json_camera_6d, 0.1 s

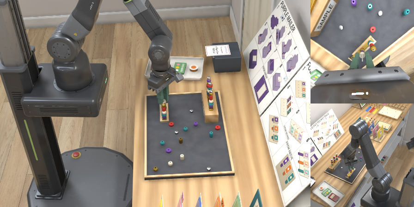R 30 -15 1848, 6 77 64, -64 52 -56, 18. Camera 1244, -6 -77 -64
{"arm": {"position": [0.030, -0.015, 1.848], "rotation": [0.762, 0.379, -0.525, -0.645, 0.520, -0.560], "gripper": 0.018}}

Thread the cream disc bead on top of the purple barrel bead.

{"arm": {"position": [0.030, -0.015, 1.847], "rotation": [0.762, 0.380, -0.524, -0.645, 0.521, -0.560], "gripper": 0.033}}
